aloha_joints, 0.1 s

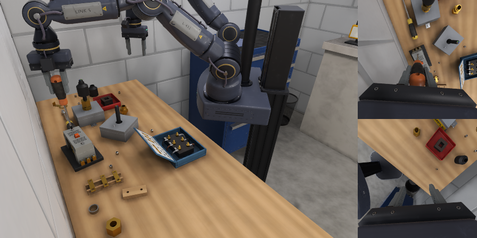R joints -8 46 37 81 -42 79 144, 481 0 1076, 0 0 -100, 100 0 0, 62. L joints 3 49 -49 42 18 88 76, 574 470 1093, 0 1 -100, -94 -35 0, 32. Torso joints 577. Base. Camera 68 1092 1425, 16 -83 -53, -98 -19 0
[0.057, 0.861, -0.853, 0.727, 0.320, 1.528, 1.328, 0.29, -0.147, 0.802, 0.643, 1.410, -0.735, 1.377, 2.518, 0.56, 0.577, 0.000, 0.000, 0.000]

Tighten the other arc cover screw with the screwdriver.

[0.091, 0.847, -0.753, 0.723, 0.254, 1.513, 0.855, 0.00, -0.148, 0.803, 0.643, 1.407, -0.735, 1.378, 2.517, 0.56, 0.577, 0.000, 0.000, 0.000]
